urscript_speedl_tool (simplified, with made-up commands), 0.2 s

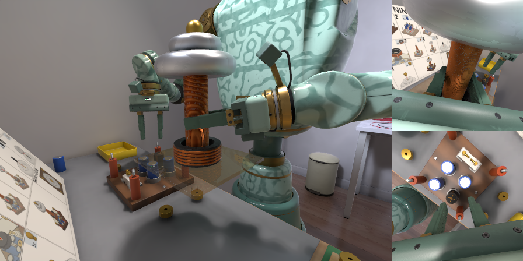R -139 136 530, 2 99 -17, -100 1 -8, 41. L -1 57 324, -94 18 29, 30 1 95, 42. Base. Camera 1046, 0 23 97, 100 2 0

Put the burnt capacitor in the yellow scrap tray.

right: speedl(in_tool([0.017, -0.059, 0.004, -0.16, -0.10, 0.44]), a=5)
right: rq_move(159)
left: speedl(in_tool([-0.003, 0.001, 0.001, 0.00, 0.03, 0.00]), a=5)
left: rq_move(181)
set_base([0.000, 0.000, 0.00])
